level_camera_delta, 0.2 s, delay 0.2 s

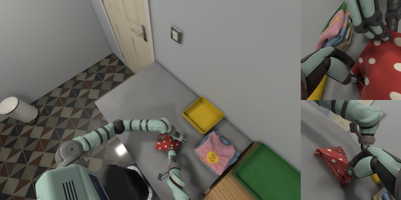R 18 927 128, -8 94 35, 8 -34 94, 0, tips 14 38 102, 14 49 105, 4 45 104. L 81 968 207, 6 100 -2, -93 6 37, 31, tips 13 -18 104, 18 -61 105, 3 -61 105. Base. Camera 983, -10 88 47, 99 11 0

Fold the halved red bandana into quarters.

R500499500t502519490i503482492m500493497 L496502494500497500487t501493499i500505500m500503499 B500500500
